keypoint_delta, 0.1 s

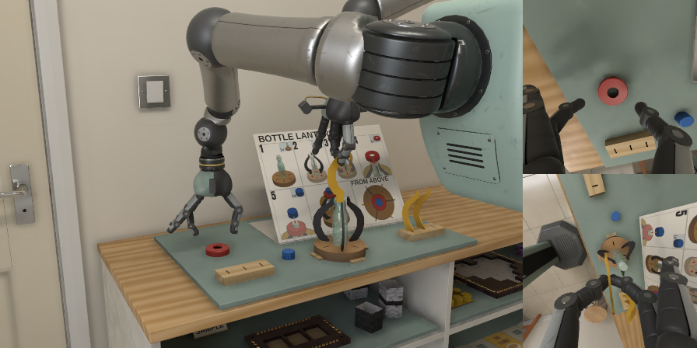R 171 203 1078, -1 100 9, -29 -9 95, 0, tips 0 -9 144, 23 83 144, 0 5 146, -23 83 144. L -118 383 1132, 0 100 0, 100 0 9, 74, tips 0 47 145, 23 -100 132, 0 -45 147, -23 -102 130. Base. Camera 458, 0 22 98, 100 1 0

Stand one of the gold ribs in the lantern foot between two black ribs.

R479532499501500495492499502t500520488i500505496m500468478r500505496 L501500500503500501494499500t500500500i500497497m500500500r500498499 B500500500
